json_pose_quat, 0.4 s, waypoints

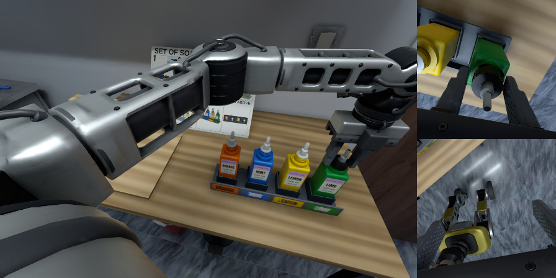R 310 -211 444, 0 0 -100, 0 -100 0, 110. L 514 -26 149, 0 -1 -100, 48 -88 0, 44. Base. Head 37 42. Camera 107 50 469, 59 45 -67, 60 -80 0
{"right": {"position": [0.310, -0.211, 0.444], "rotation": [0.000, -1.000, 0.000, 0.000], "gripper": 0.110}, "left": {"position": [0.514, -0.026, 0.149], "rotation": [0.002, 0.969, 0.247, 0.000], "gripper": 0.044}, "base": [0.000, 0.000, 0.000], "head": [0.645, 0.735]}

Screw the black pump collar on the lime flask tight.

{"right": {"position": [0.310, -0.212, 0.444]}, "left": {"gripper": 0.028}, "head": [0.643, 0.733]}
